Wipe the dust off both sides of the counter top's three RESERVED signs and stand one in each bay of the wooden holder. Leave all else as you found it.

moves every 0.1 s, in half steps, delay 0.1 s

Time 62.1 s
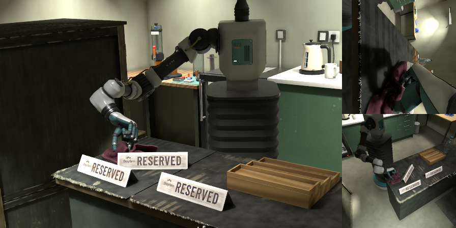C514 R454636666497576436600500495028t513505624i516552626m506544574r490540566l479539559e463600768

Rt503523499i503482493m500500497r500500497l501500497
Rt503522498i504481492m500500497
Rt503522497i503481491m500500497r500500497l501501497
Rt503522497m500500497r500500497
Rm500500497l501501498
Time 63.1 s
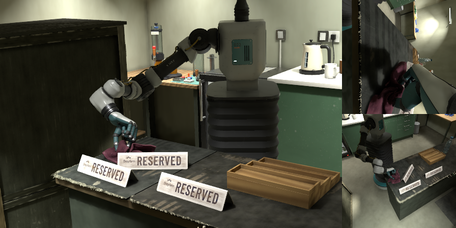C514 R454634667496576436600501495015t513515624i518547624m506544564r490541558l479541552e462600769

R502424501m500501498r500501498
R502410501t503520497l500501499
R502402501m500501499r499501499
R504402502r499502499
R504410502
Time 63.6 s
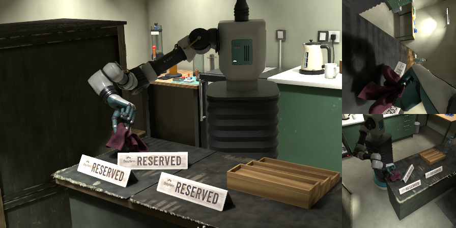C514 R454612667496577436600501495016t513516624i518548624m506545563r490543556l478542551e457591769

R504422502
R502450501
R504476502
hold
hold
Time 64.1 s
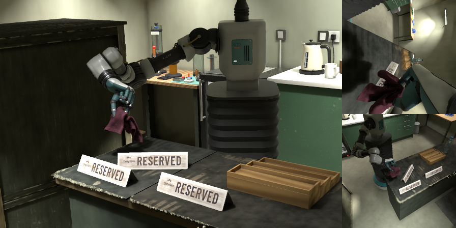C514 R454604667496577436600500495016t513516624i518548624m506545563r490543556l478542551e455587768

hold
hold
hold
hold
hold
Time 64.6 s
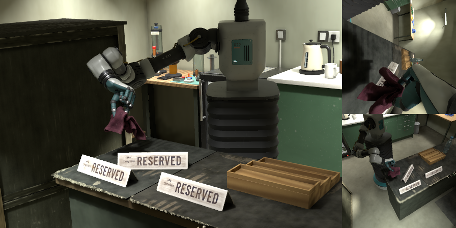C514 R454604667496577436600500495016t513516624i518548624m506545563r490543556l478542551e455587768

hold
hold
hold
hold
hold
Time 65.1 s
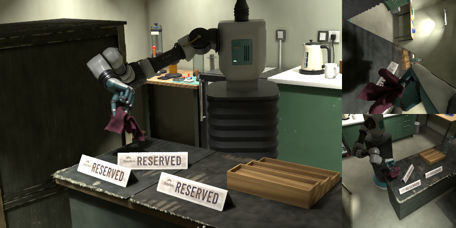C514 R454604667497577436600500495016t513516624i518548624m506545563r490543556l478542551e455587768

hold
hold
hold
hold
hold
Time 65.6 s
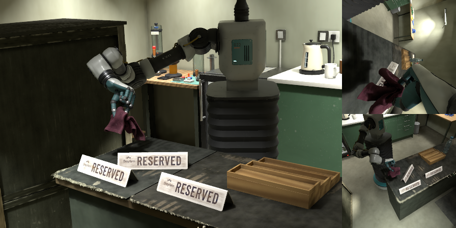C514 R454604667497577436600500495016t513516624i518548624m506545563r490543556l478542551e455587768

B501501500
B505505503
R503496499 B514512508
B524521513
B533529518
B539535522
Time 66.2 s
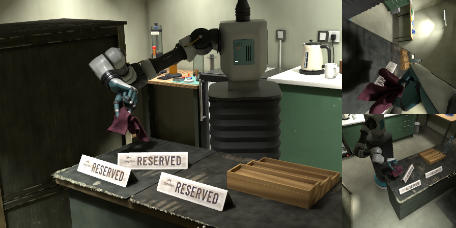C514 R464604655499576435600500498015t514516624i518548624m506545563r490543556l478542551e463588754

B544539525
Rt502520496 B546541525
B544540525
B540536523
B534530520
